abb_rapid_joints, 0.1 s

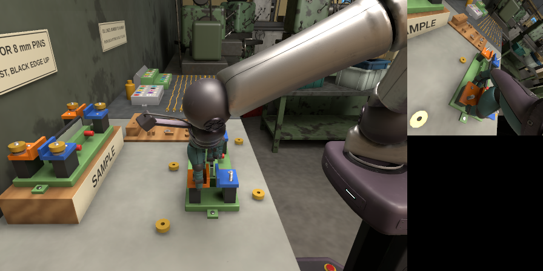R joints -60 42 -53 96 -4 65 104, 499 59 78, -1 0 -100, -1 -100 0, 52, tips 14 12 124, 24 80 126, 7 80 125, -10 43 56, -22 42 51. Torso joints 625. Base. Camera 502 531 408, -3 -90 -44, -100 2 1
MoveAbsJ [-59.5,41.7,-53.4,96.0,-4.1,65.2,103.8], vmax, fine, tool0;
g_MoveTo 52.5;
Set_thumb [14.4,12.3,124.3];
Set_index [23.9,79.7,125.6];
Set_middle [6.8,79.9,125.0];
Set_ring [-9.9,43.1,55.6];
Set_little [-21.7,41.7,50.9];
Set_torso [624.9];
Set_base [0.0,0.0,0.0];

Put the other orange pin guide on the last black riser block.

MoveAbsJ [-59.4,41.8,-53.3,96.1,-3.9,65.0,103.8], vmax, fine, tool0;
g_MoveTo 51.1;
Set_thumb [15.2,11.2,124.3];
Set_index [23.9,81.6,125.6];
Set_middle [6.1,81.0,124.9];
Set_ring [-10.1,43.4,55.5];
Set_little [-21.3,41.7,50.9];
Set_base [-0.1,0.0,0.0];
